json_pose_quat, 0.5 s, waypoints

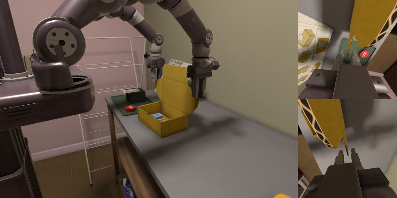R 560 -172 1045, 0 0 -100, 100 -1 0, 26. L 567 162 1044, -1 1 -100, -100 2 1, 26. Base. Camera 25 -677 1272, 47 82 -33, 86 -51 -3
{"right": {"position": [0.560, -0.172, 1.045], "rotation": [0.001, -0.710, -0.704, 0.002], "gripper": 0.026}, "left": {"position": [0.567, 0.162, 1.044], "rotation": [0.001, 0.699, -0.715, -0.005], "gripper": 0.026}, "base": [0.000, 0.000, 0.000]}

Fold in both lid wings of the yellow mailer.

{"right": {"position": [0.560, -0.168, 1.045], "rotation": [-0.001, -0.710, -0.704, -0.001], "gripper": 0.000}, "left": {"position": [0.567, 0.157, 1.044], "rotation": [0.004, 0.699, -0.715, -0.002], "gripper": 0.000}}
